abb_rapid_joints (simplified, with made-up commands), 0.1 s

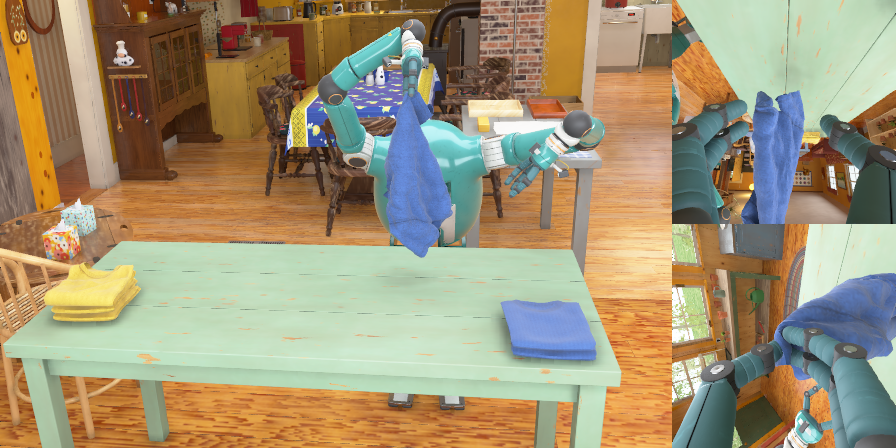R joints 169 48 -69 80 84 -105 -123, 513 -34 1306, 79 1 -62, -61 -13 -78, 0, tips 0 -5 142, 12 7 144, -12 6 144. L joints 132 85 -79 75 -38 91 25, 556 244 1054, -2 -66 -75, 100 -4 2, 69, tips 0 44 145, 12 -43 147, -12 -43 147. Torso joints 325. Base. Camera 2433 52 1661, -92 -15 -35, -14 99 -4
T_ROB_R: MoveAbsJ [168.5,48.1,-69.3,80.0,84.0,-105.4,-123.1], v10, fine, tool0;
T_ROB_R: g_MoveTo 0.0;
T_ROB_R: Set_thumb [0.0,-4.6,141.8];
T_ROB_R: Set_index [11.5,6.7,144.5];
T_ROB_R: Set_middle [-11.5,6.3,144.4];
T_ROB_L: MoveAbsJ [131.9,84.6,-78.6,74.7,-38.1,90.7,25.3], v10, fine, tool0;
T_ROB_L: g_MoveTo 69.5;
T_ROB_L: Set_thumb [0.0,43.9,145.3];
T_ROB_L: Set_index [11.5,-42.6,146.7];
T_ROB_L: Set_middle [-11.5,-42.6,146.7];
Set_torso [324.6];
Set_base [0.0,0.0,0.0];

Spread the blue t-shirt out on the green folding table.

T_ROB_R: MoveAbsJ [170.0,49.6,-69.1,78.2,80.3,-104.4,-125.1], v300, fine, tool0;
T_ROB_R: Set_thumb [0.0,9.1,134.4];
T_ROB_R: Set_index [11.5,-6.2,138.5];
T_ROB_R: Set_middle [-11.5,-6.2,138.2];
T_ROB_L: MoveAbsJ [131.2,84.7,-77.8,77.3,-36.6,87.9,27.4], v150, fine, tool0;
T_ROB_L: g_MoveTo 70.0;
T_ROB_L: Set_thumb [0.0,44.2,145.3];
T_ROB_L: Set_index [11.5,-42.3,146.7];
T_ROB_L: Set_middle [-11.5,-42.3,146.7];
